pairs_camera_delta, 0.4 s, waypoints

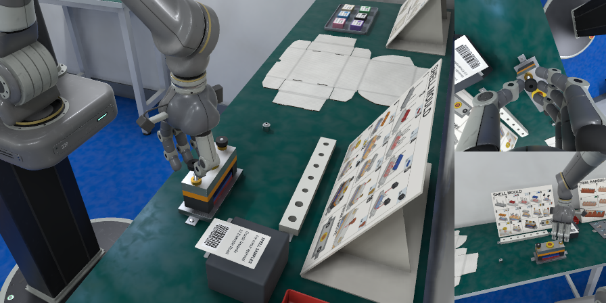R -65 19 845, 0 74 67, -57 -55 61, 23, tips 0 -23 176, 30 18 177, 0 23 179, -30 18 177. Camera 670, -5 -79 -61

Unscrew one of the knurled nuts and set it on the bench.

position x=+28 y=-28 z=+30 rotation rx=+0.8 ry=+21.5 rz=+16.6 grip=-15 thumb thumb_x=+0 thumb_y=+4 thumb_z=-1 index index_x=+0 index_y=+0 index_z=+0 middle middle_x=+0 middle_y=-7 middle_z=-2 ring ring_x=+0 ring_y=+0 ring_z=+0
